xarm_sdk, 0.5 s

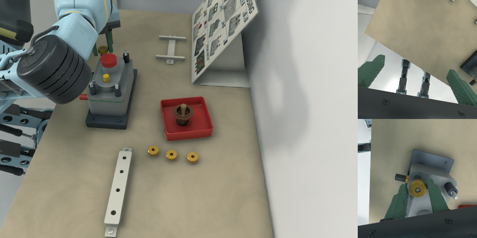R 399 -186 126, 1 0 -100, 100 8 1, 34. L 471 82 233, 0 0 -100, 0 -100 0, 110. Base. Camera 337 -944 661, 26 61 -75, 94 -33 5
right.set_servo_cartesian([399.3, -185.8, 126.5, 179.3, 0.2, 94.7])
right.set_gripper_position(260)
left.set_servo_cartesian([471.4, 81.8, 233.2, 180.0, 0.0, 0.0])
left.set_gripper_position(850)
base.move(0.0, 0.0, 0.0)

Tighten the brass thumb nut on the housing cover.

right.set_servo_cartesian([399.8, -185.9, 125.7, 180.1, 0.8, 163.0])
left.set_servo_cartesian([471.2, 81.8, 233.5, 179.9, -0.1, 0.0])
